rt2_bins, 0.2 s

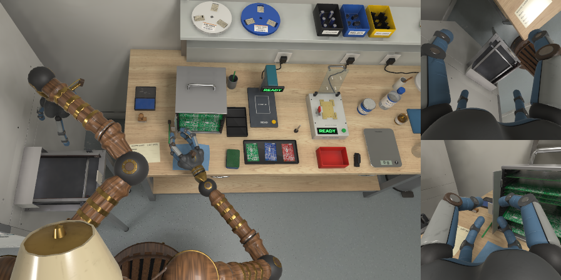R 702 -198 148, 88 47 -1, 33 -63 -71, 54, tips 0 -37 179, 37 0 179, 0 37 179, -36 0 179. L 703 234 337, 0 0 -100, 0 -100 0, 195, tips 0 110 179, 110 0 179, 0 -110 179, -110 0 179. Camera 101 -229 1574, 38 -8 -92, -3 -100 7

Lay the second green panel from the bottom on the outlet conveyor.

0 129 107 117 126 133 106 185 128 128 128 128 128 128 128 128 128 128 128 128 128 129 128 128 128 128 0 128 128 128 128 128 128 128 128 128 128 128 128
